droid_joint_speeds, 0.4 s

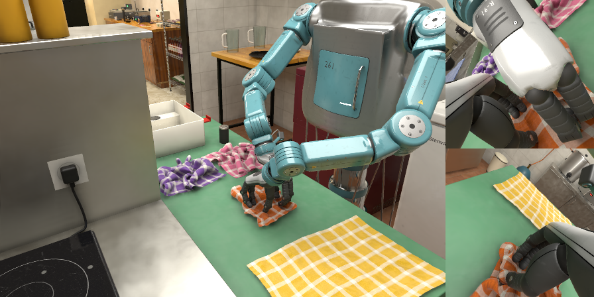R joints 52 3 -74 64 68 -51 -36, 433 96 20, -1 0 -100, 9 100 0, 18, tips 15 34 123, 21 67 125, 4 66 125. L joints 47 20 -52 64 75 -60 -57, 510 96 21, 0 -1 -100, -21 98 -1, 33, tips 15 -23 124, 21 -71 126, 4 -71 125. Torso joints 387. Base. Camera 1001 750 601, -45 -78 -44, -86 51 -3

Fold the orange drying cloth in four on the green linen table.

[0.01, 0.01, 0.00, 0.04, -0.01, -0.02, 0.03, 0.78, 0.000, -0.005, 0.002, 0.000, 0.004, 0.001, 0.000, 0.000, 0.000, 0.00, 0.02, 0.00, 0.05, -0.01, -0.01, 0.04, 0.65, 0.000, 0.000, 0.000, 0.000, 0.000, 0.000, 0.000, 0.000, 0.000, 0.000, 0.000, 0.000, 0.000]
